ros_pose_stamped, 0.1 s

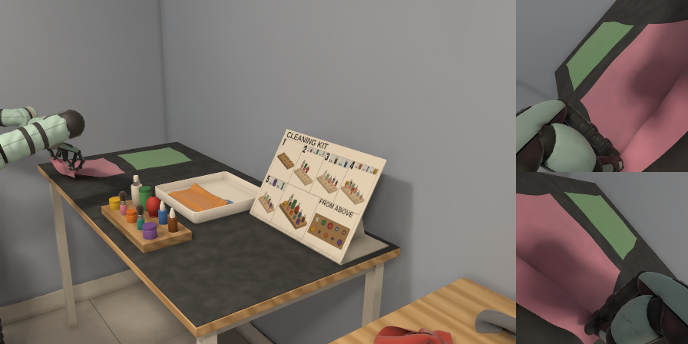R 589 -61 851, 0 0 -100, 93 -36 0, 0, tips 9 42 100, 17 33 102, 4 52 103. L 655 123 849, -1 0 -100, -93 36 1, 0, tips 15 -28 104, 17 -35 103, 6 -38 105. Base. Camera -579 -1677 1461, 79 52 -32, 55 -84 0
right_pose: {position: {x: 0.5890, y: -0.0614, z: 0.8507}, orientation: {x: -0.826, y: -0.564, z: 0.001, w: 0.000}}
right_gripper: {position: 0.0000}
right_thumb: {thumb_x: 0.0093, thumb_y: 0.0418, thumb_z: 0.1001}
right_index: {index_x: 0.0167, index_y: 0.0331, index_z: 0.1016}
right_middle: {middle_x: 0.0036, middle_y: 0.0524, middle_z: 0.1035}
left_pose: {position: {x: 0.6546, y: 0.1228, z: 0.8493}, orientation: {x: 0.564, y: -0.826, z: -0.003, w: 0.002}}
left_gripper: {position: 0.0000}
left_thumb: {thumb_x: 0.0149, thumb_y: -0.0282, thumb_z: 0.1042}
left_index: {index_x: 0.0171, index_y: -0.0350, index_z: 0.1028}
left_middle: {middle_x: 0.0059, middle_y: -0.0375, middle_z: 0.1052}
base: {forward: 0.0000, left: 0.0000, turn_left: 0.000}

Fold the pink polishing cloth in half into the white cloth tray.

right_pose: {position: {x: 0.5890, y: -0.0612, z: 0.8513}, orientation: {x: -0.826, y: -0.564, z: 0.001, w: 0.000}}
right_gripper: {position: 0.0004}
right_thumb: {thumb_x: 0.0152, thumb_y: 0.0550, thumb_z: 0.0939}
right_index: {index_x: 0.0158, index_y: 0.0236, index_z: 0.0958}
right_middle: {middle_x: 0.0039, middle_y: 0.0474, middle_z: 0.1015}
left_pose: {position: {x: 0.6542, y: 0.1226, z: 0.8504}, orientation: {x: 0.564, y: -0.826, z: -0.003, w: 0.002}}
left_gripper: {position: 0.0001}
left_thumb: {thumb_x: 0.0146, thumb_y: -0.0462, thumb_z: 0.0976}
left_index: {index_x: 0.0158, index_y: -0.0271, index_z: 0.0986}
left_middle: {middle_x: 0.0039, middle_y: -0.0318, middle_z: 0.1014}
base: {forward: -0.0001, left: 0.0000, turn_left: 0.000}
